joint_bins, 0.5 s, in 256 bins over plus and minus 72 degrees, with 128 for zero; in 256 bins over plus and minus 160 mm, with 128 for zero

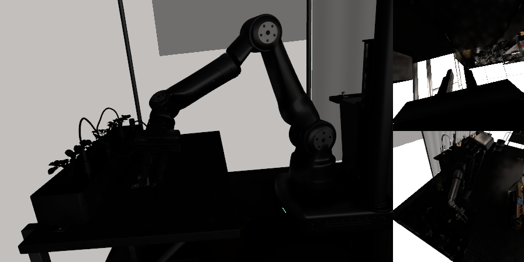R joints -13 31 83 61 61 75, 527 288 89, 9 81 -58, -100 6 -8, 27. Torso joints 341. Base. Camera 379 865 348, 6 -96 -27, -99 -3 -11

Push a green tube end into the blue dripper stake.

125 136 125 131 127 130 62 128 128 128 128
